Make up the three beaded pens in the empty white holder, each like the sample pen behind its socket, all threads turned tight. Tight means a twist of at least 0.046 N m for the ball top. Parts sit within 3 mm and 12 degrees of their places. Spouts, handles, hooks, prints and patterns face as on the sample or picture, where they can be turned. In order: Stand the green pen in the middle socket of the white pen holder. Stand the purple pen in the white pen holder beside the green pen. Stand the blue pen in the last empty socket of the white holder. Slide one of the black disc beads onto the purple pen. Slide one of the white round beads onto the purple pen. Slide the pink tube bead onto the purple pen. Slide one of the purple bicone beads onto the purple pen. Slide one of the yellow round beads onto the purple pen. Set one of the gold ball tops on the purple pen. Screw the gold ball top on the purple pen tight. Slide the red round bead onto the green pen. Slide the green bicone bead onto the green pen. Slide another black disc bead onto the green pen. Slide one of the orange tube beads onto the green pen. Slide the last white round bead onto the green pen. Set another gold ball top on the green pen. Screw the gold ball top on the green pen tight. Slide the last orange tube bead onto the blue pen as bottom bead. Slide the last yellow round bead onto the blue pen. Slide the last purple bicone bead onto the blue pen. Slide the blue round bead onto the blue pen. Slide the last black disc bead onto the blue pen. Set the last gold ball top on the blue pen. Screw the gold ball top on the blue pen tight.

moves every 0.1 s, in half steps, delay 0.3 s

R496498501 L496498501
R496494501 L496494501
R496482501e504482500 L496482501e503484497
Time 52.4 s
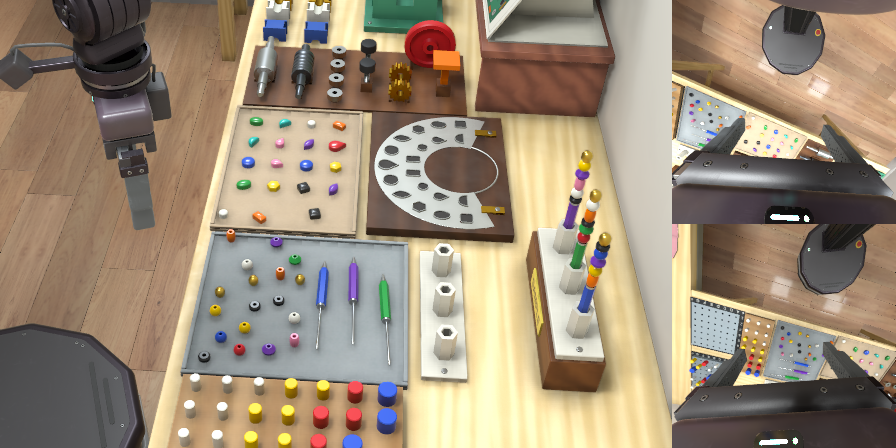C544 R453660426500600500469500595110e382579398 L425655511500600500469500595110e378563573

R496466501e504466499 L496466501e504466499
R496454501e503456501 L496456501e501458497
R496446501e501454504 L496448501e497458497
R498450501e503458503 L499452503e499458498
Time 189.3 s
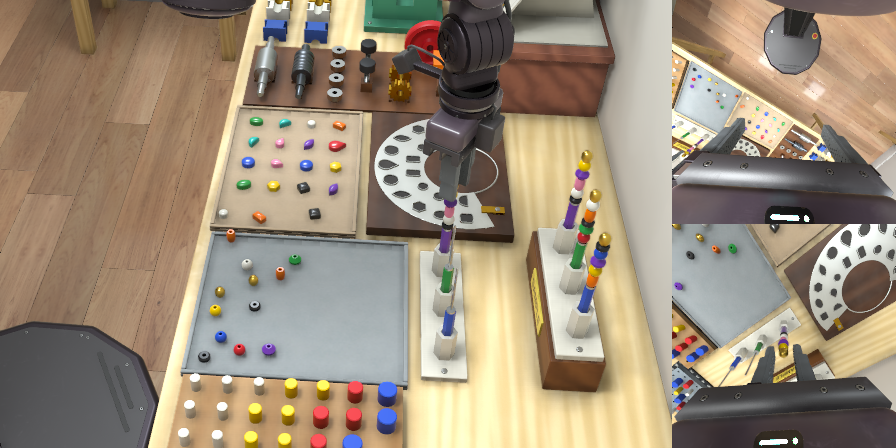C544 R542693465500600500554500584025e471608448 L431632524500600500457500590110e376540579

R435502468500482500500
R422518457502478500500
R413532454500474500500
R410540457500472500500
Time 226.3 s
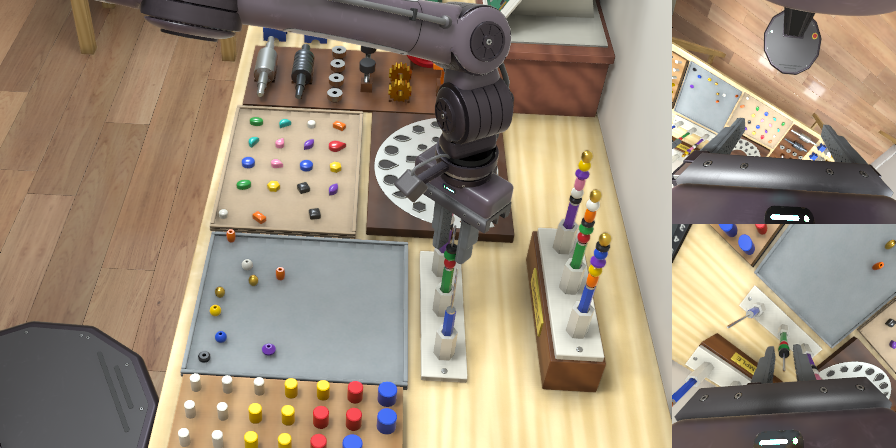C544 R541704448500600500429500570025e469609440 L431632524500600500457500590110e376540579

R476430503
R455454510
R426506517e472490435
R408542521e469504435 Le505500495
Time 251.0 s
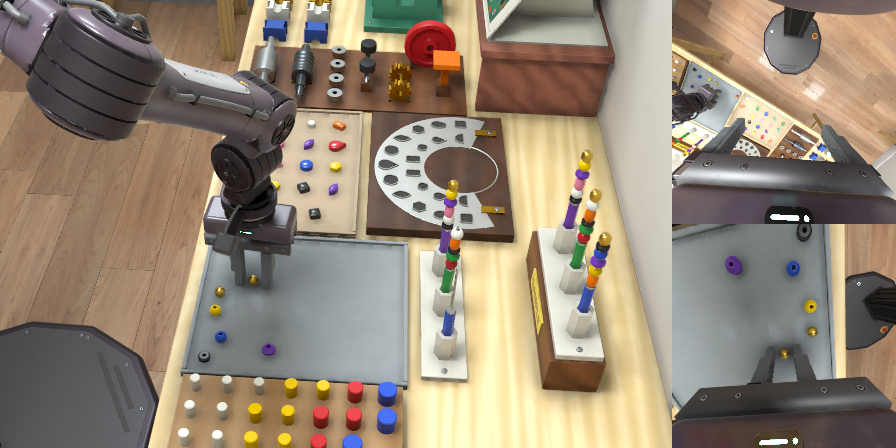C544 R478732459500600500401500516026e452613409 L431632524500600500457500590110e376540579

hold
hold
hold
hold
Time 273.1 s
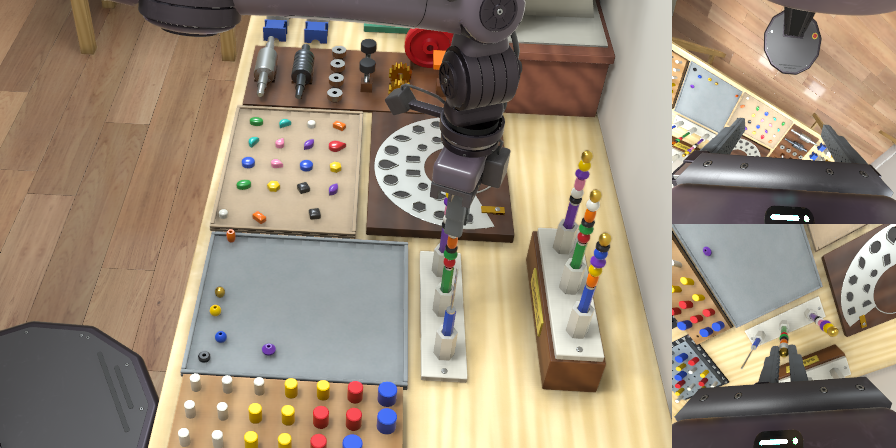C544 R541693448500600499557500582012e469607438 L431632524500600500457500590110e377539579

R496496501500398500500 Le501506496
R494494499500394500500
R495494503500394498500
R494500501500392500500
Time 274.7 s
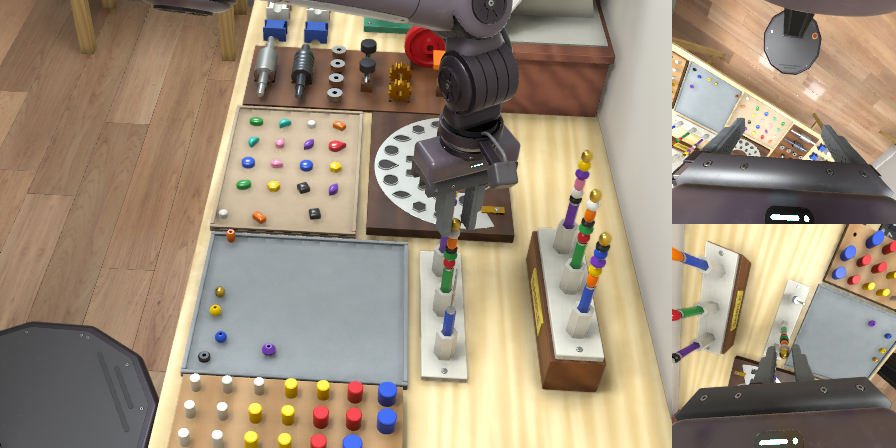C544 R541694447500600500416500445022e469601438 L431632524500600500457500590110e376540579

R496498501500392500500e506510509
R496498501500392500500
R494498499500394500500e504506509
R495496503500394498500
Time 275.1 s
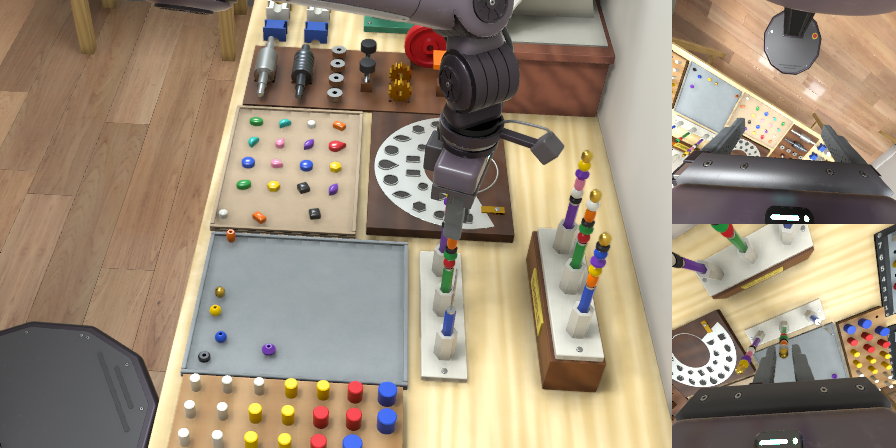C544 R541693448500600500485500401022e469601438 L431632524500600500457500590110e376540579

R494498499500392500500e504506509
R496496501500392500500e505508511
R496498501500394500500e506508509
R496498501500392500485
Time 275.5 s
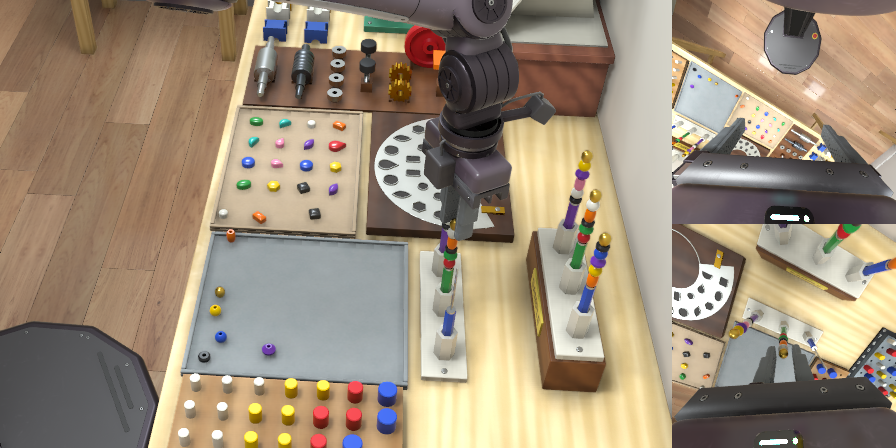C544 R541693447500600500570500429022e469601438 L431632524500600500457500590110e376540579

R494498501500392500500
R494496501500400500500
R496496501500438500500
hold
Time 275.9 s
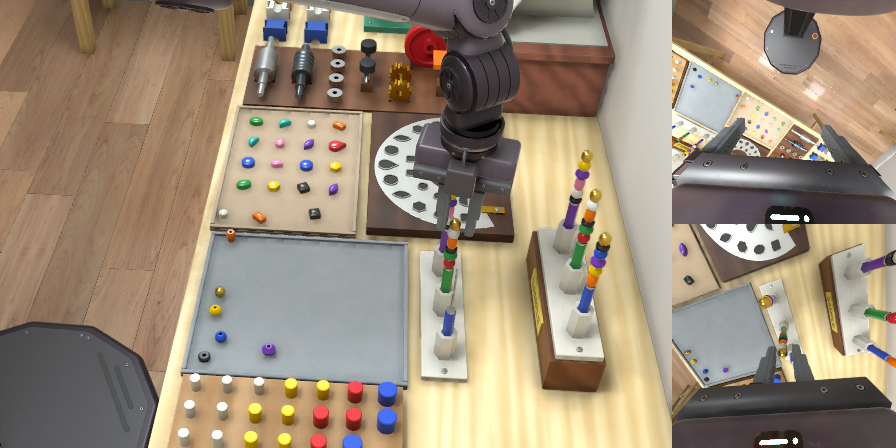C544 R541693448500600500600500493019e469600439 L431632524500600500457500590110e376540579

hold
R494498501500500500495
hold
hold
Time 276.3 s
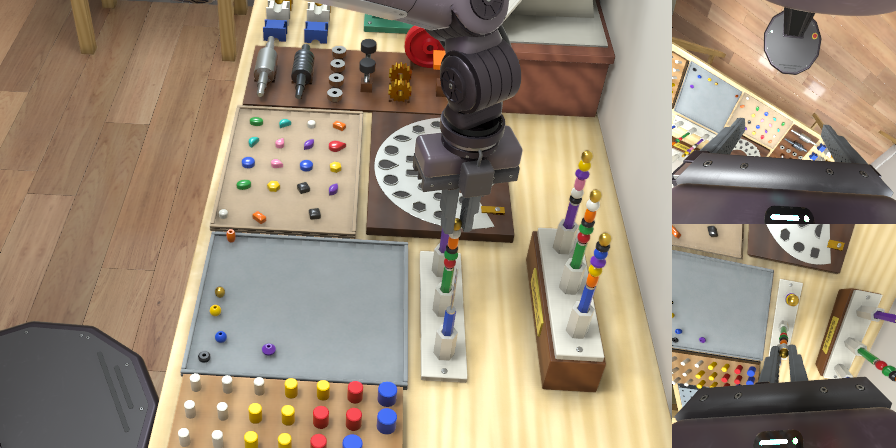C544 R541693448500600500598500521012e469599439 L431632524500600500457500590110e376540579

R496496499500548498500
R496496499500594498500
R494498501500606500500
R496498501500606500500
R496498501500606500500
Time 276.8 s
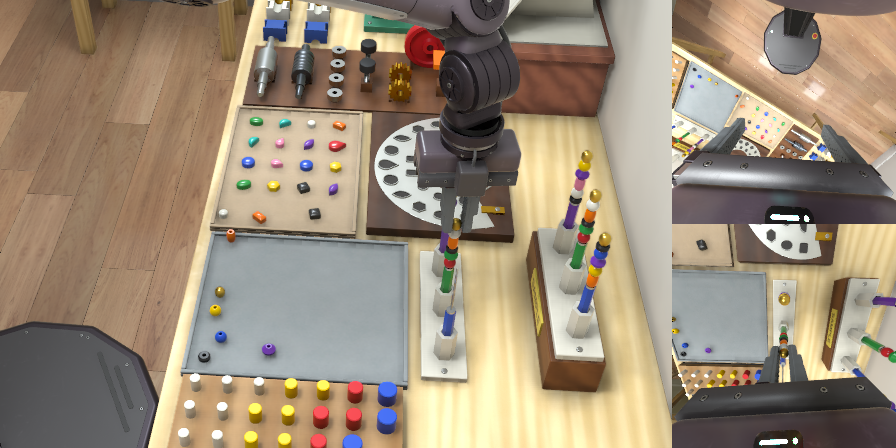C544 R541693448500600500599500485012e469600438 L431632524500600500457500590110e376540579

R494498501500606500500
R494498501500608498500
R494498501500608498500
R494496501500608500500
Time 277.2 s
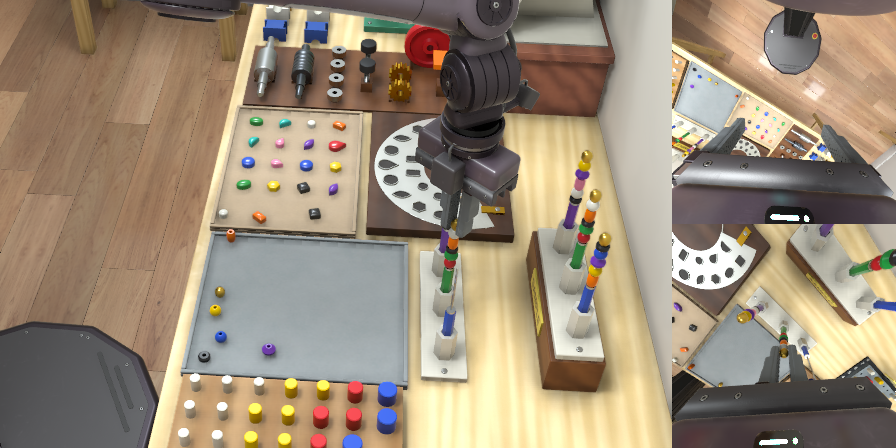C544 R541693448500600500557500418012e469604438 L431632524500600500457500590110e376540579

R496496501500606500500e506508515
R496498501500606500500
R494498501500608500500e504498509
R494498501500608500500
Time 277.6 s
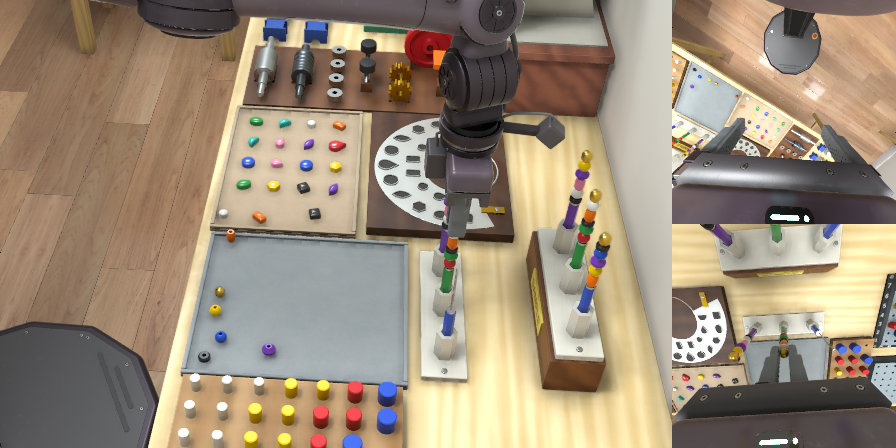C544 R541693448500600500468500405012e469607438 L431632524500600500457500590110e376540579

R494496501500606498500e502504510
R494498501500608500500e502502510 Le505498497
R496500501500608500500
R497498503500606500500e505508511
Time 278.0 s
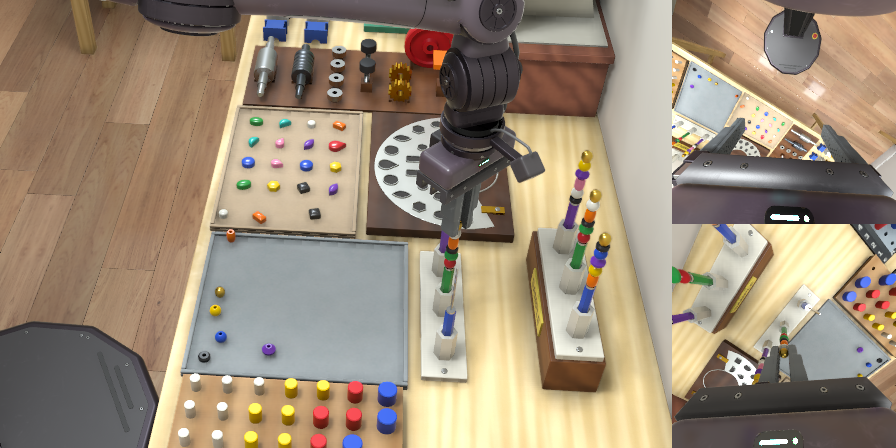C544 R541693448500600500413500451012e469606438 L431632524500600500457500590110e377539579

R494496501500606500500
R494496501500608498500e501502504
R496498501500608498500e502498510 Le510494498
R496500499500608500500
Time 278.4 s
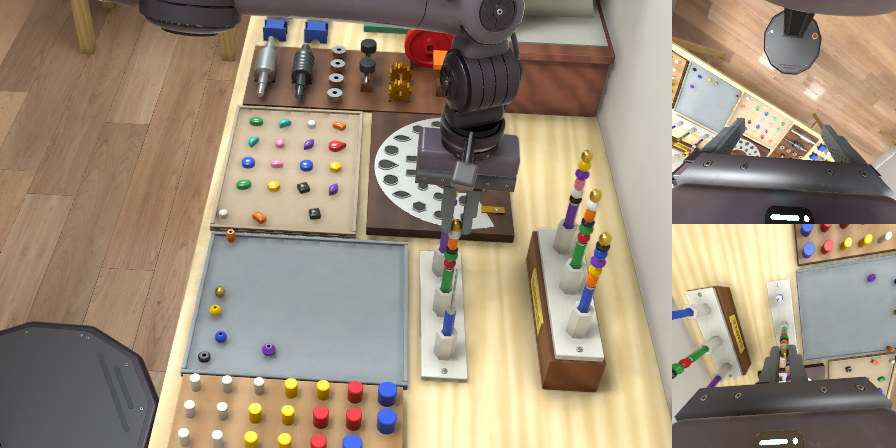C544 R541693448500600500405500531012e469607438 L431632524500600500457500590110e376540579

R494498501500606500500e502506510
R494496501500606500500
R494496501500608500500e503502512
R494498501500608500500
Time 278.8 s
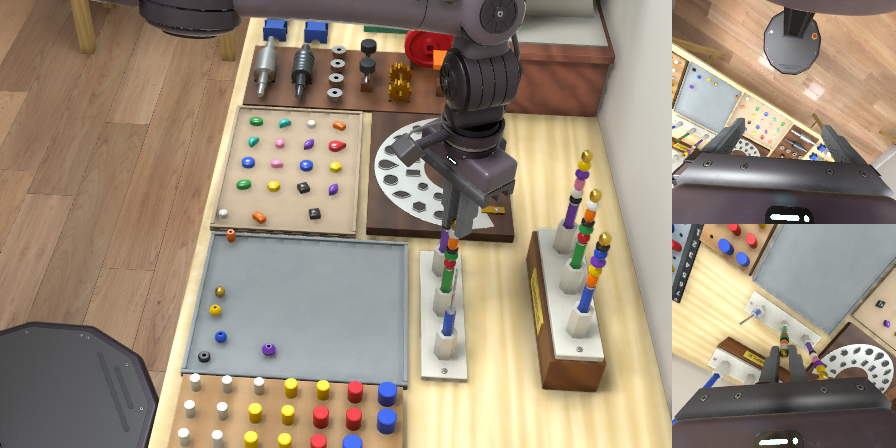C544 R541694448500600500458500591012e469607438 L431632524500600500457500590110e376540579

R494498501500608500511e504500509
R494498501500608500500 Le503502495
R494496501500592498500
R494498501501516498500
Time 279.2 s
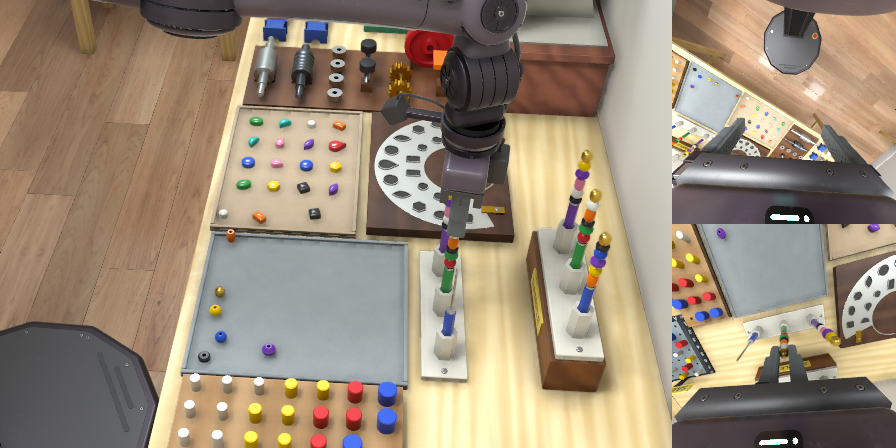C544 R541694448500600500539500592012e469607439 L431632524500600500457500590110e376540579

R494500499500436500500
R496496501500402500500
R495496503500396500500
R494496501500396500500
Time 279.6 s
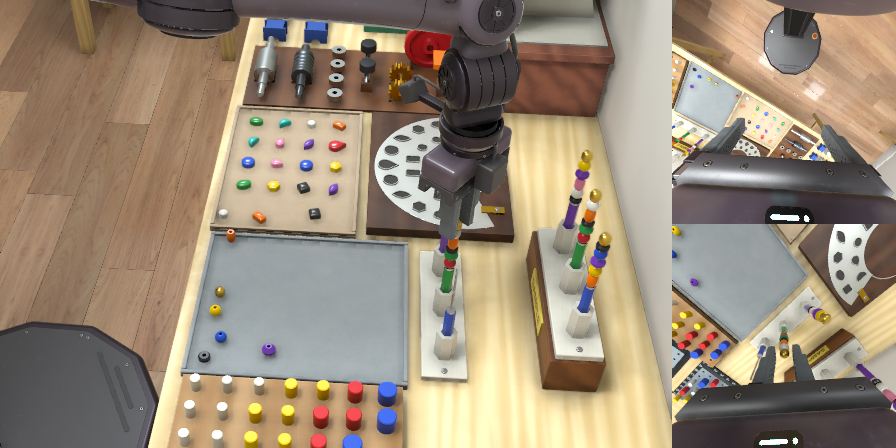C544 R541694447500600500552500586023e469606438 L431632524500600500457500590110e376540579

R494496501500396500500
R494496501500396500500
R494498501500396500500
R494498501500396500500
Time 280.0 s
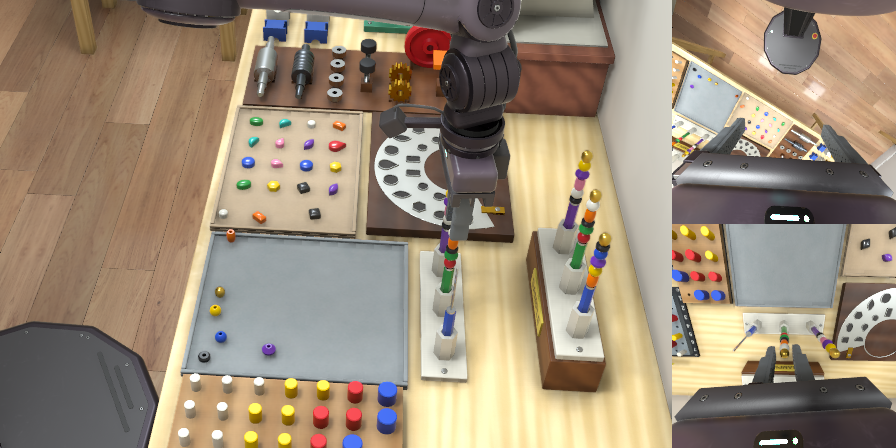C544 R541693448500600500475500597023e469604438 L431632524500600500457500590110e376540579

R494498501500396498500
R496498501500396498500e500500510
R496498499500396500500
R494498501500396500500e503508512
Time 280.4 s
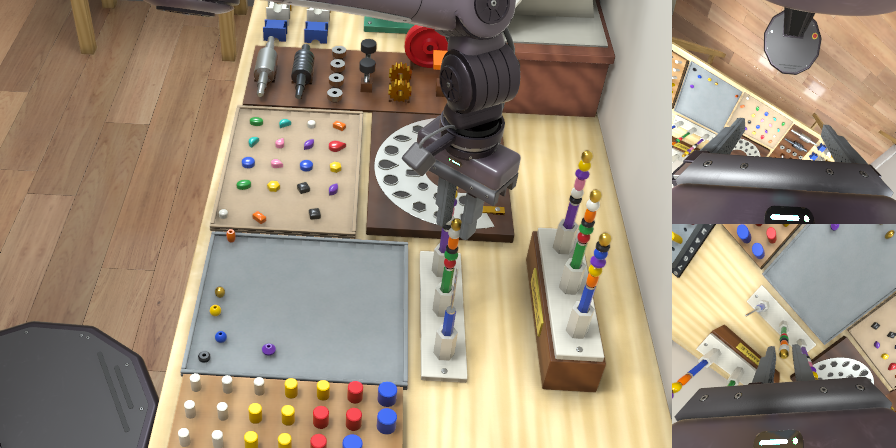C544 R541693448500600500413500549023e469601438 L431632524500600500457500590110e376540579

R494496501500396500500
R494498499500396500500e505508505
R496496501500396498484
R496498499500396500500e506508509
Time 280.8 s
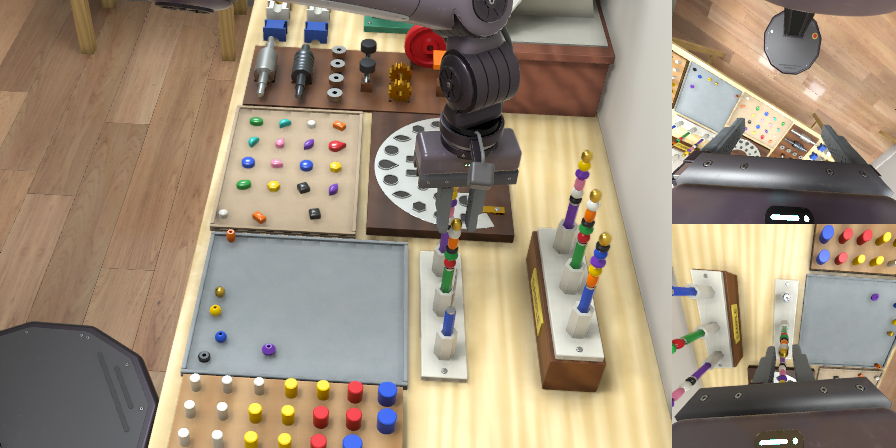C544 R541693448500600500408500461023e469601438 L431632524500600500457500590110e376540579

R494498501500404500500
R494498501500442500500
R496498501500480500500
hold
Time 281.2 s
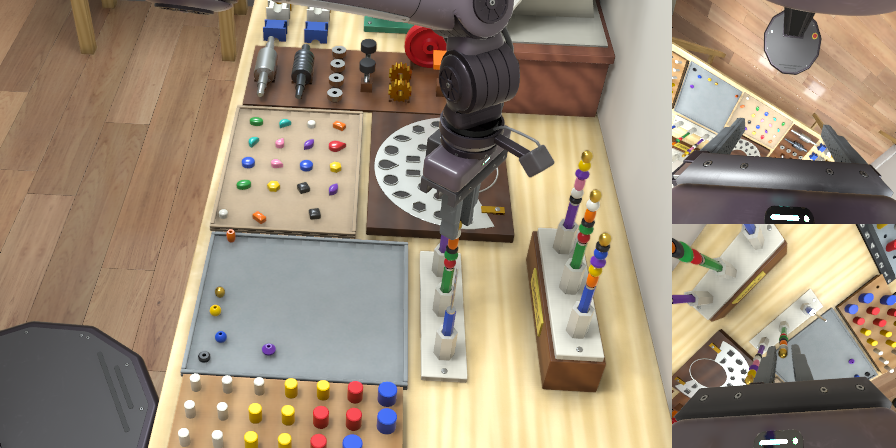C544 R541693448500600500457500410012e469601438 L431632524500600500457500590110e376539579

R494498501500500500495
hold
hold
R496498501500546500500
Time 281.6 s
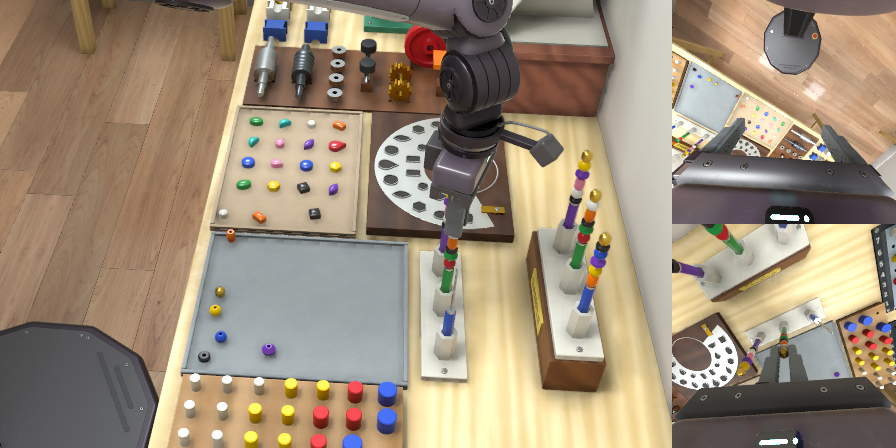C544 R541693448500600500461500408012e469601439 L431632524500600500457500590110e376539579

R496498501500590500500
R494498501500602500500
R494498501500604500500
R496498501500604500500
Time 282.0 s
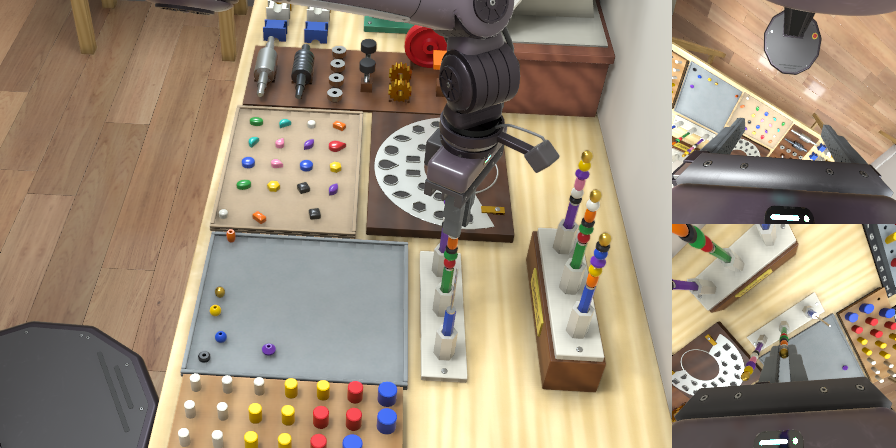C544 R541693448500600500432500427012e469602439 L431632524500600500457500590110e376539579

R496498501500604498500
R494498501500604498500
R494498501500604500500e503506512
R496498501500604500500
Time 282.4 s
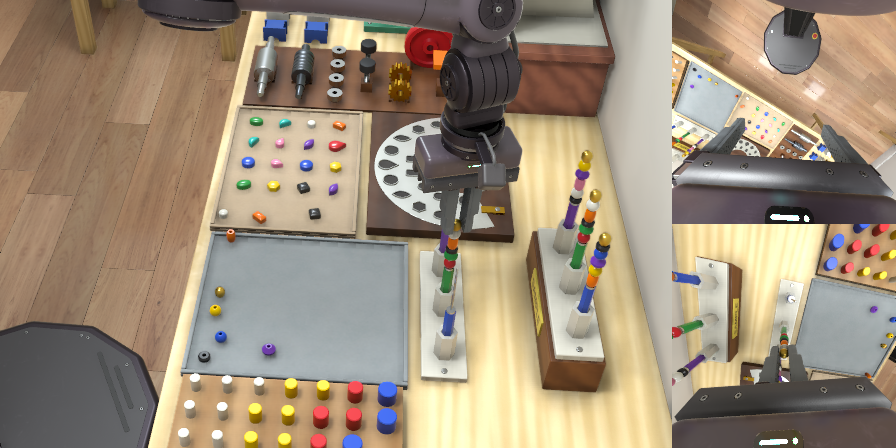C544 R541693448500600500400500508012e469606438 L431632524500600500457500590110e376539579

R496498501500604500500e503502514
R496498501500604500500
R496498501500604500500e504502509
R494498501500604500500 Le505502497
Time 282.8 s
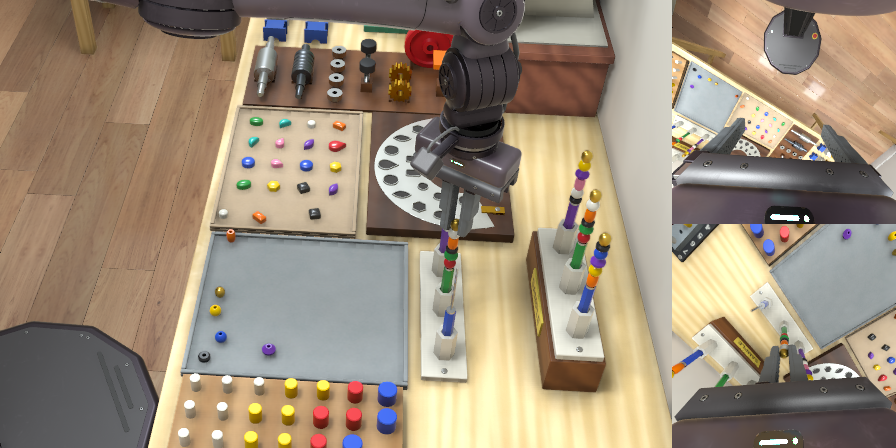C544 R541693448500600500436500577012e469607438 L431632524500600500457500590110e376540579

R494498499500604500500
R496498501500606498500e501506506
R494498501500606498500
R494498501500604500500
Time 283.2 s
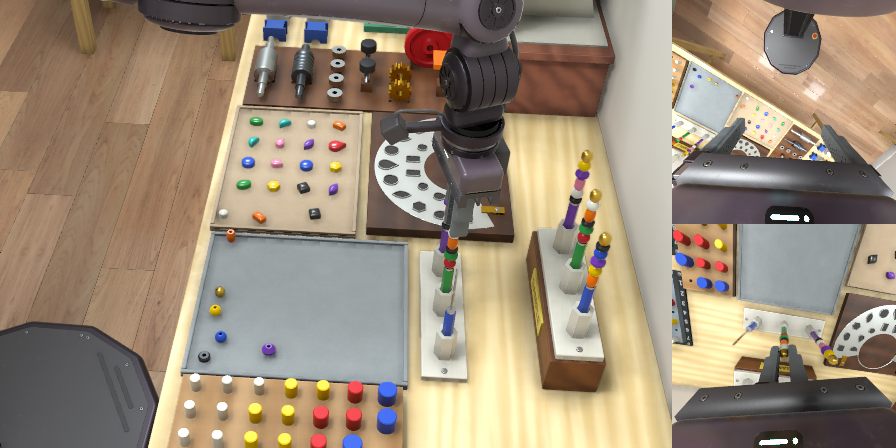C544 R541693448500600500500500600012e469607439 L431632524500600500457500590110e376539579

R494498499500598500500
R494498501500562500500
hold
hold
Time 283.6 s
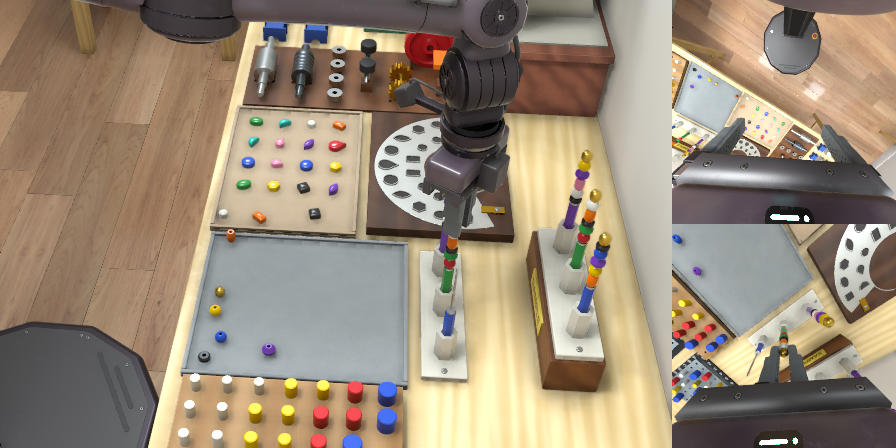C544 R541693448500600500571500570013e469609438 L431632524500600500457500590110e377539579

hold
hold
R494498501500484500500e502492508
R494498499500468500513 Le503504495
R494498499500476500500
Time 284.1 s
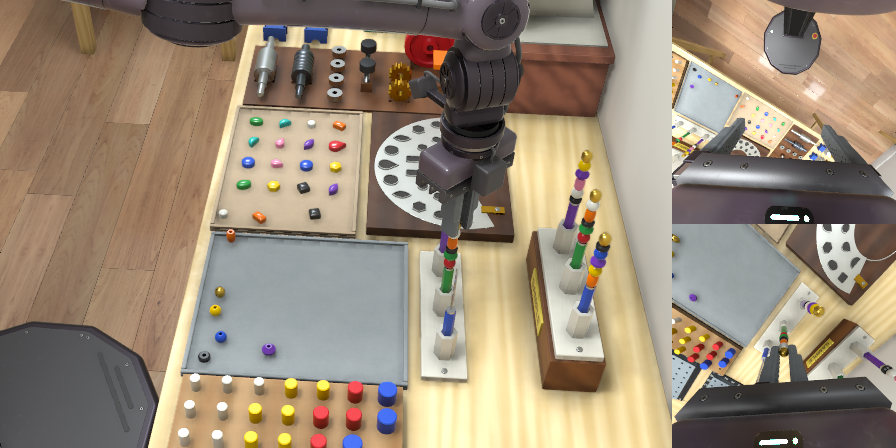C544 R541693448500600500577500564012e469609439 L431632524500600500457500590110e376539579

hold
hold
hold
hold
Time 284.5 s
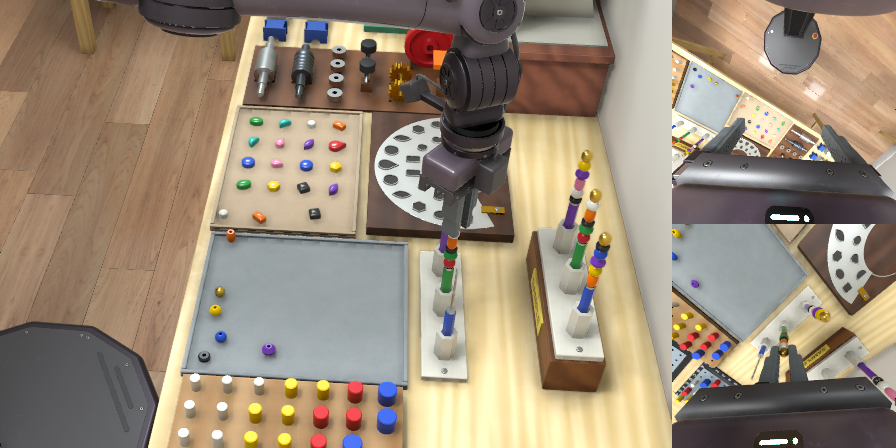C544 R541694447500600500566500575012e469607439 L431632524500600500457500590110e376540579

R494494501
R494478501
R490466502500498498500
R474472510500486500500
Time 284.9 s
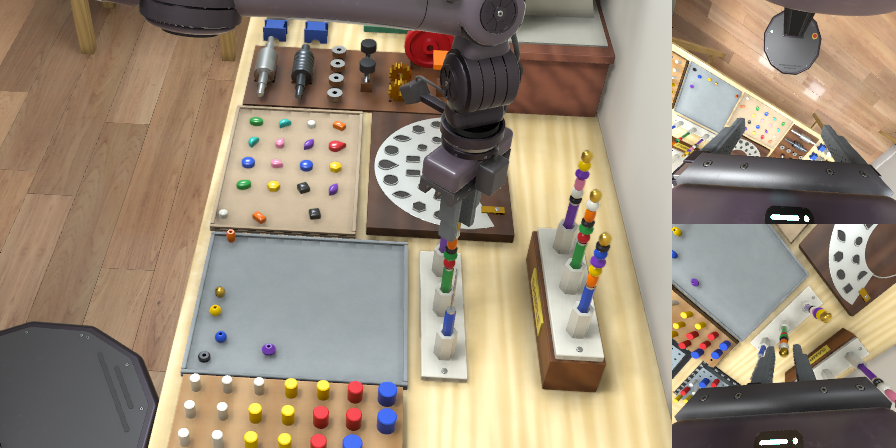C544 R541693447500600500566500575025e469607438 L431632524500600500457500590110e376540579

R453488517500474500500
R440506524500470500500
R436520527500468500500
R437526529500464500500
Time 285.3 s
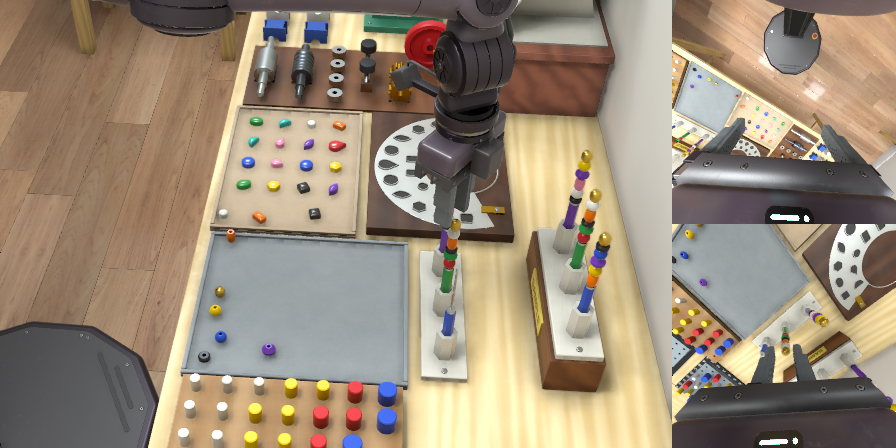C544 R535689450500600500555500583025e466603430 L431632524500600500457500590110e376540579

R439526529500464500500
R439526529500466500500
R436526527500466502500
R436526525500464502500e490502482
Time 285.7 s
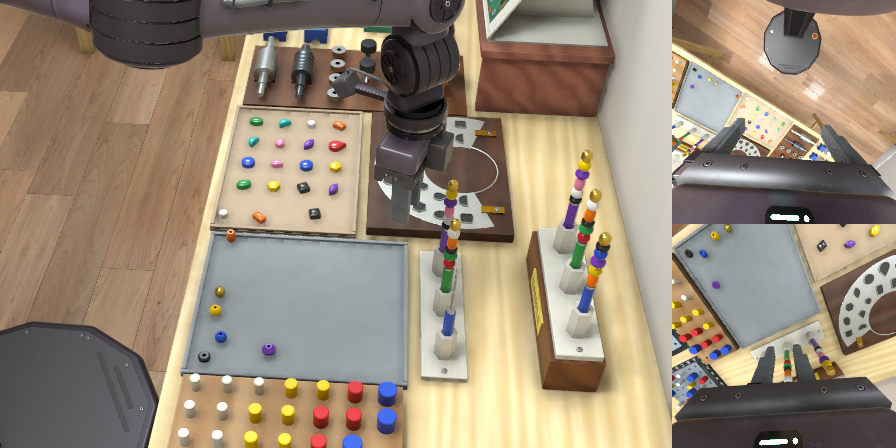C544 R521695456501600500531500595025e461604420 L431632524500600500457500590110e376540579

R438526527502464500500e489500488
R438526527502466500500
R438526527500466500500
R438526527500464500500
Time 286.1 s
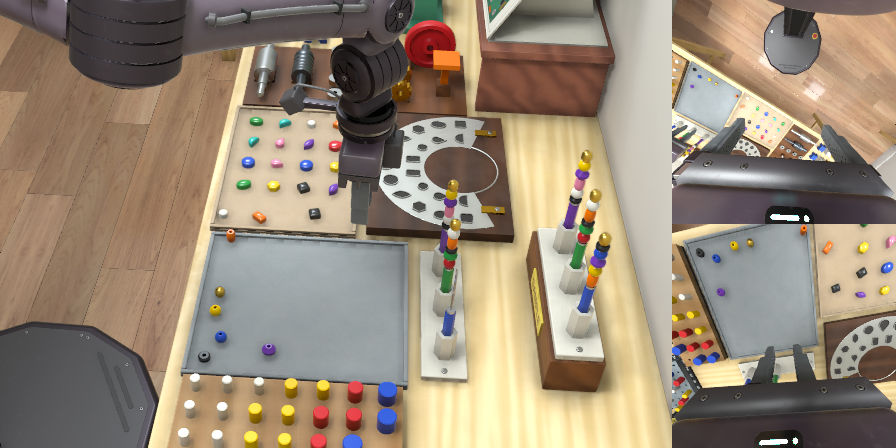C544 R510701461500600500508500600025e458605415 L431632524500600500457500590110e376540579

R438526527500464500500
R440524526500466500500
R438524527500466500500
R438526527500466500500
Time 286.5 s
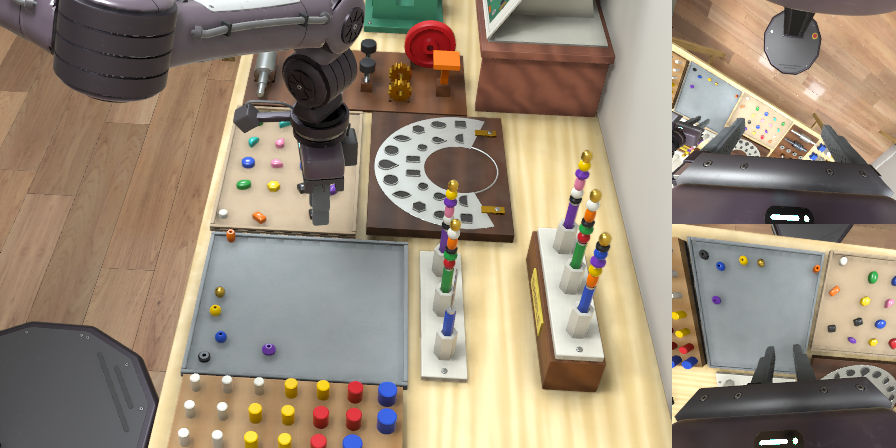C544 R495708468500600500477500597025e456607413 L431632524500600500457500590110e376540579

R440526526500466500500
R439526529500466500500
R438526527500466500500
R440532526500466500500
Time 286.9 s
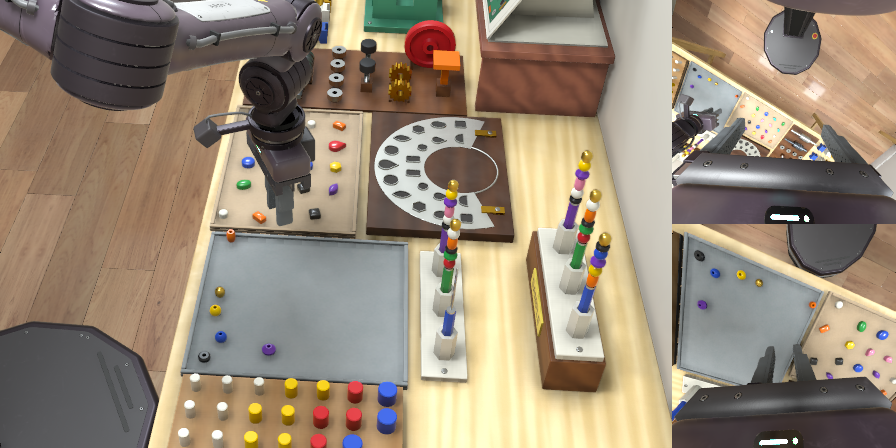C544 R482714474500600500452500588025e456609413 L431632524500600500457500590110e376540579

R444536525500468500500
R461536517500478500500
R479532509500488500500
R491518504
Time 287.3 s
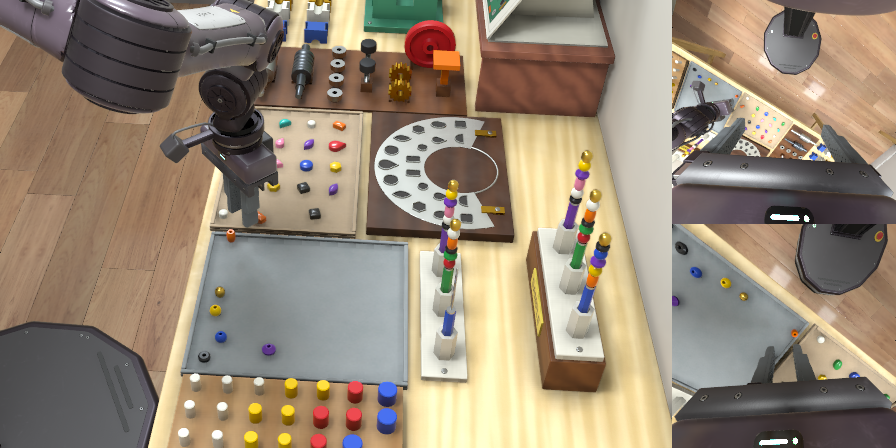C544 R470720479500600500433500574025e458612417 L431632524500600500457500590110e376540579

R496504501
hold
R496498501500500500500
hold
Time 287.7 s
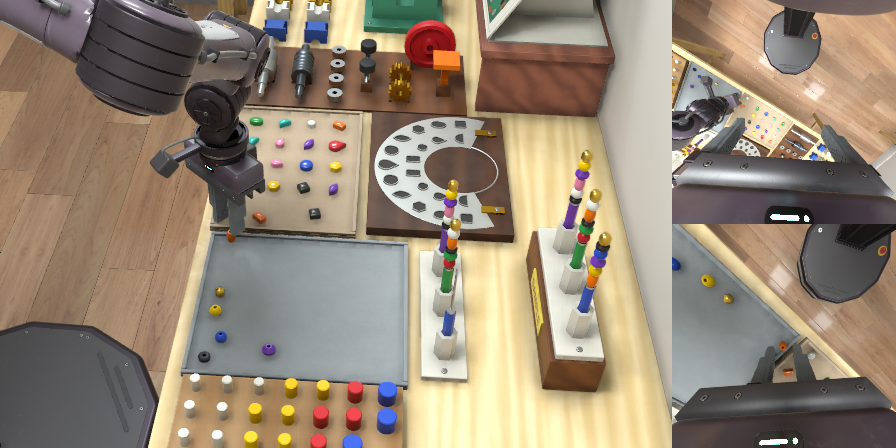C544 R468725480500600500429500571025e460614419 L431632524500600500457500590110e376540579

hold
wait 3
R500500498
hold
hold
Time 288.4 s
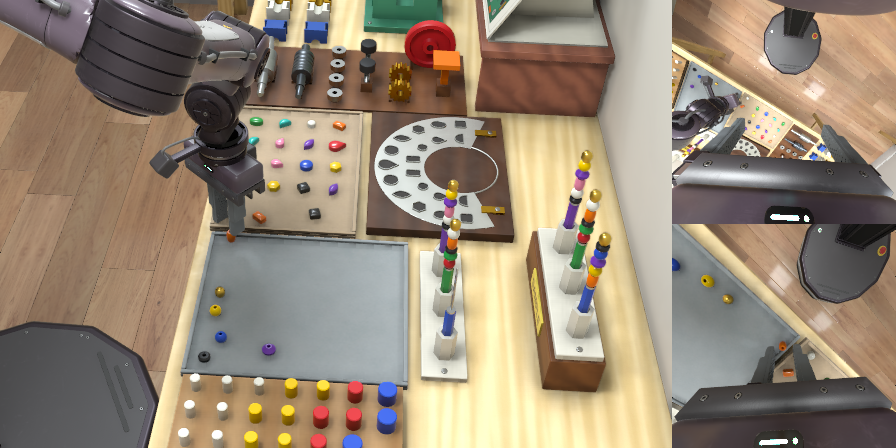C544 R468725480500600500429500571025e460614419 L431632524500600500457500590110e376540579

hold
R500508500
R500520500
R498524500
R498522500
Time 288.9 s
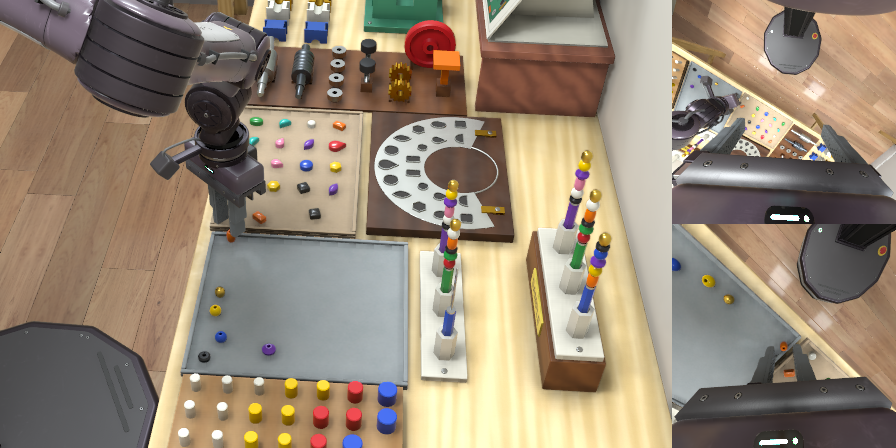C544 R468726480500600500429500571025e460615419 L431632524500600500457500590110e376540579

R498512500
R498502500
hold
R498498500500500500483
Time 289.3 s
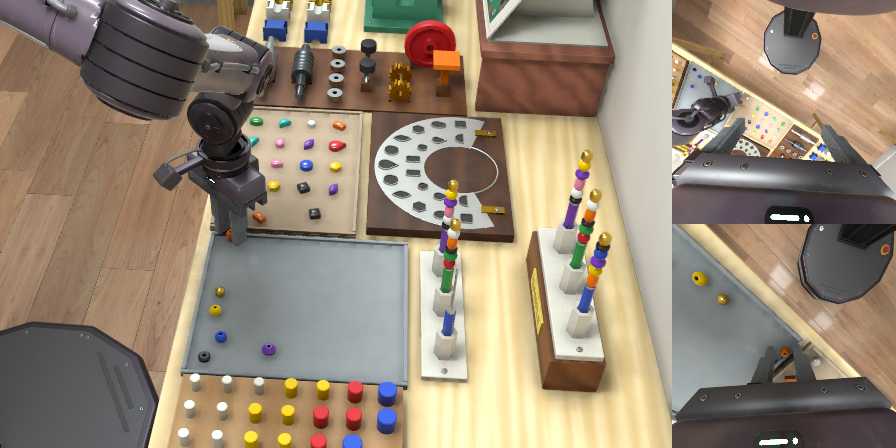C544 R468731479500600500429500571025e460617420 L431632524500600500457500590110e376540579

R498498500
hold
hold
hold
hold
